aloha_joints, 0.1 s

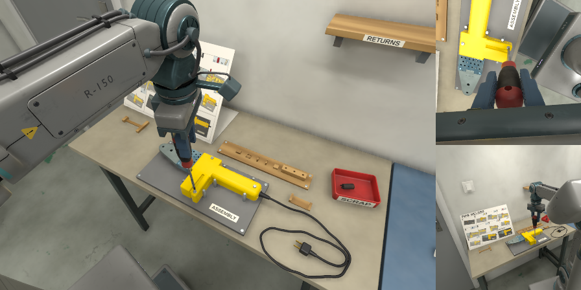R joints 12 -9 20 96 3 93 -113, 378 69 224, -1 -1 -100, -85 -52 1, 31. Torso joints 253. Camera 192 -193 567, 49 46 -74, 67 -74 -3
[0.201, -0.165, 0.348, 1.675, 0.052, 1.629, -1.973, 0.28, 0.253]

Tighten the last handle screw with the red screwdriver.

[0.202, -0.165, 0.347, 1.675, 0.052, 1.630, -1.973, 0.20, 0.253]
